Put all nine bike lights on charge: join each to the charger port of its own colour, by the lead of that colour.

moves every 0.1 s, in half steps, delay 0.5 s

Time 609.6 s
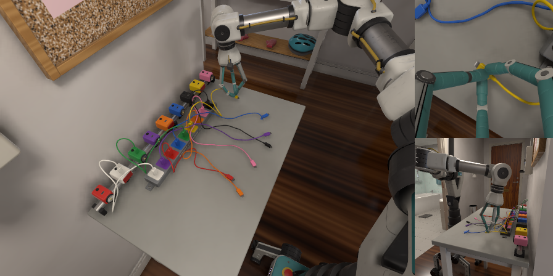C552 R522656431517598491413519546000t500500697i509503698m491502698e596569407

R490496501503458524500i496498500m506498499e538506496
R490494501501462522500i495498499m507498499
R494498501500474514500i494497499
hold
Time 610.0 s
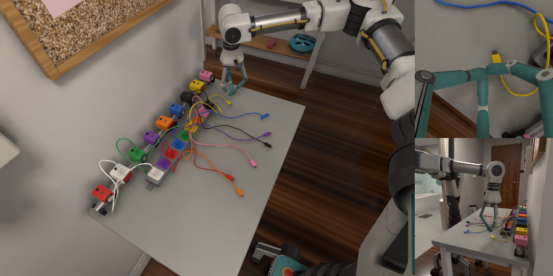C552 R520655432505600499403505524002t500499698i509505699m491504699e604571407

R500496498t500504499i494497498m508497497
Rt500505498i493497497m509497496
hold
R499498496500506498500t500502498i494498497m507498497
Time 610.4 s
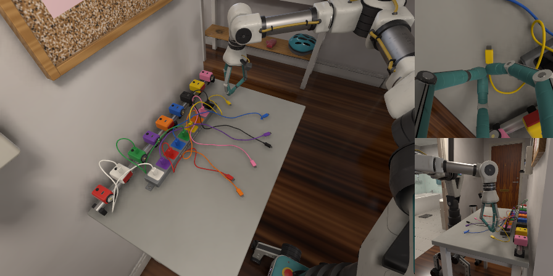C552 R517655433492600500400492500001t500498700i508504700m492503701e611572407

R499498494501514494500t500498499i496499498m505499498
R499498492500524488500t500491500i502502499m498503499
R499498492500532484500t500495501i500501500m500502500
R499500490497538482500t500492501i504503500m496504500
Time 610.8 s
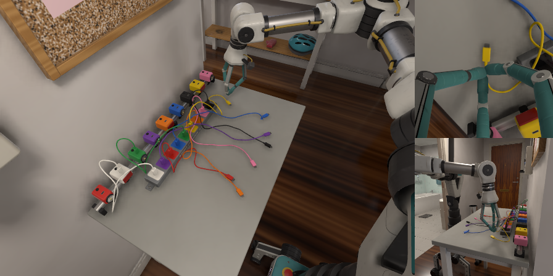C552 R516655433489599499401489494000t500498699i507503700m493503700e613572407

R497500492497540482500t500497500i502501500m498501500
R497502492497542482500t500493500i506503500m494503500
R497502492495542482500t500498500i502501500m498501500
R497504494493542481500t500495500i505503500m495503500
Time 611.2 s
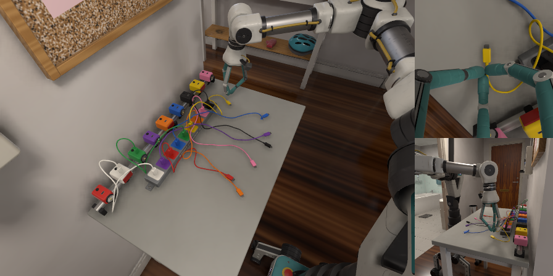C552 R517655433493600500400493503004t500492699i508504699m492504699e611572407

R497504494493542481500e441492500
R495506497491542483500
R495506497491542483500
R498508498490544485500
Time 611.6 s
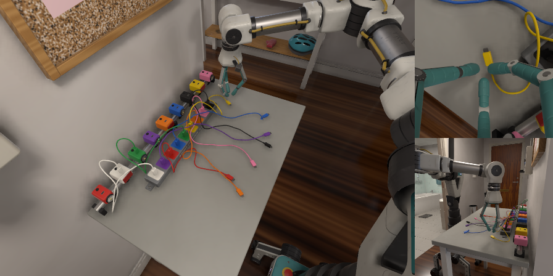C552 R517656432503600499404504527016t500485699i512507699m488507700e604570407

R497508496488542486500
R498510498488542486500
R498510498486542486500
R500512500486542486500e450510493
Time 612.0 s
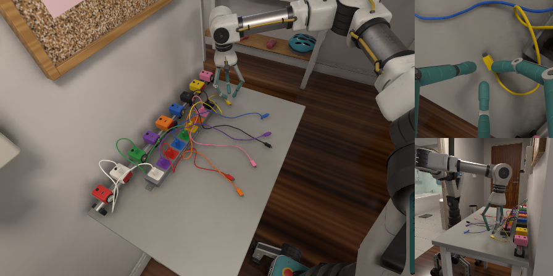C552 R517657431513599492414515549024t500482699i516509699m484509700e595569407

R500512500486542488500
R500516498489532492500
R500524498493522495500
R497528496
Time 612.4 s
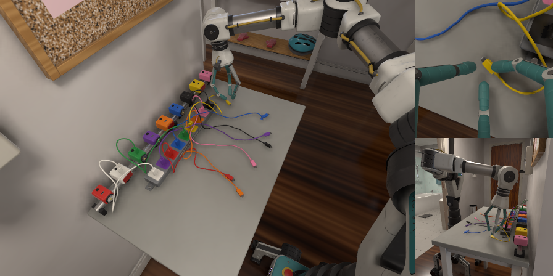C552 R516659430519596481431527568024t500482699i516509699m484510700e587570407

R499526496t500501500i499499500m502499500
R501516496t500502500i496498499m504497499
R502508498t500501500i499500500m501499500
Rt500502499i498499499m503499499
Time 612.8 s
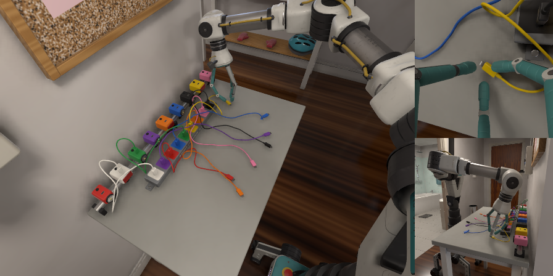C552 R516662430520593469451537579024t500482699i516509699m484510700e579572406

Rt500506498i493497498m508496498
Rt500510497i488494496m513494496
Rt500505499i492496498m508496498
Rt500505498i489495496m510496496
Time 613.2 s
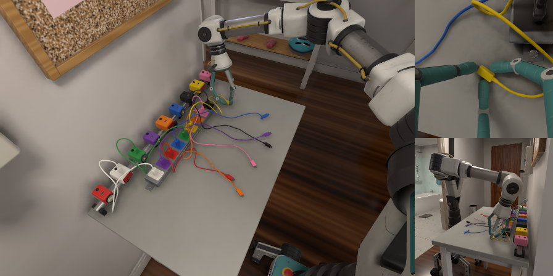C552 R516666430519593468453537580019t500483699i514508699m486507699e579574406

hold
R501500496
Ri489496497
hold
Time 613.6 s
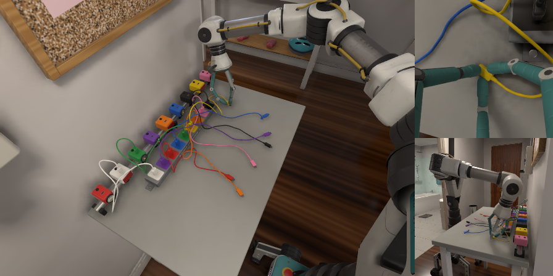C552 R516666430519593468452537580010t500489697i512505698m490504698e578574406

hold
hold
R509496493
R517492489t500506498i488496496m512496496
